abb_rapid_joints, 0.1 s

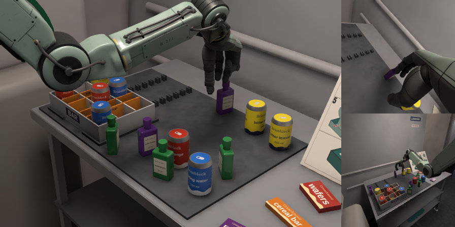R joints 40 31 75 22 -76 -36, 649 -353 1002, 0 1 -100, 100 -5 0, 60, tips 19 17 149, 31 96 150, 9 96 150, -13 48 80. Torso joints 790. Camera -464 -716 1556, 80 36 -49, 40 -91 -1
MoveAbsJ [39.6,30.7,75.2,22.2,-76.3,-36.3], vmax, fine, tool0;
g_MoveTo 60.2;
Set_thumb [19.2,16.8,148.8];
Set_index [30.6,95.9,150.2];
Set_middle [8.6,96.3,150.2];
Set_ring [-13.4,48.3,79.5];
Set_torso [789.9];

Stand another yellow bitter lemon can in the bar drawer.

MoveAbsJ [42.2,35.2,67.0,20.7,-71.7,-35.2], vmax, fine, tool0;
g_MoveTo 60.5;
Set_thumb [19.0,16.9,148.8];
Set_index [30.5,96.2,150.2];
Set_ring [-13.4,48.3,79.6];
